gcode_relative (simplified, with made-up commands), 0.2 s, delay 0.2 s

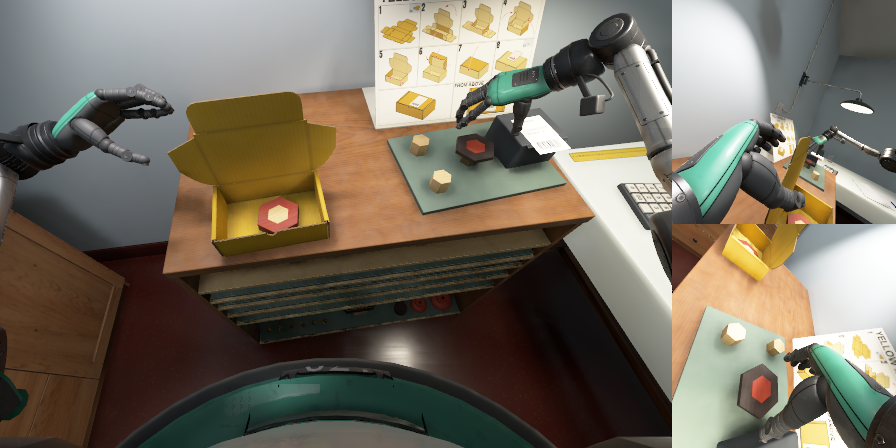R 607 -328 944, 20 -6 -98, 27 96 -1, 96, tips 15 -10 124, 21 104 125, 4 105 125, -13 105 122, -27 100 105. L 471 299 1046, -19 -95 -25, -83 29 -48, 79, tips 15 0 124, 21 -94 126, 4 -94 125, -13 -95 122, -27 -92 108. Base. Head 0 54. Camera 96 0 1358, 53 0 -85, 0 -100 0

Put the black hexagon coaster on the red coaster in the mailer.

T1 G91 G1 X-1.1 Y0.3 Z-24.6
T2 G91 G1 X0.0 Y0.0 Z0.0 A0.0 B0.0 C0.0 S79.9
